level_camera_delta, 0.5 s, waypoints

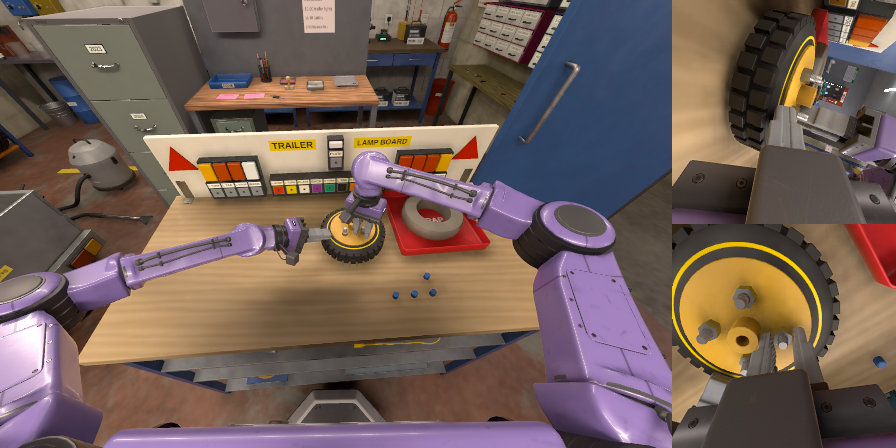R 76 493 416, 0 100 0, 90 0 -44, 22. L -30 502 413, 85 36 38, 33 -93 15, 0. Base. Head -1 48. Camera 569, 0 74 67, 100 0 0

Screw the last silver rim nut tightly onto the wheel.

R508500504500352500500 L500506501499500501501 B500500500
